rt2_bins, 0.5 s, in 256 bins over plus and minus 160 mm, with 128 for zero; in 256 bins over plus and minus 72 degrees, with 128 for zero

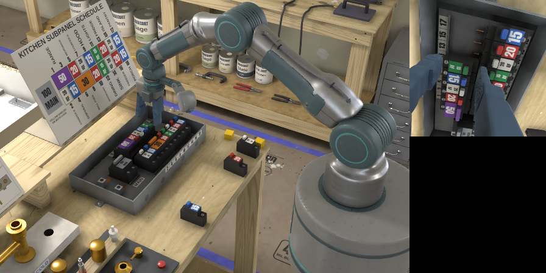R 721 -110 966, 1 0 -100, -100 9 -1, 57. Base. Camera -150 1102 2065, 39 -68 -62, -87 -49 0

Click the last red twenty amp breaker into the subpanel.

0 73 127 133 128 128 37 94 128 128 128
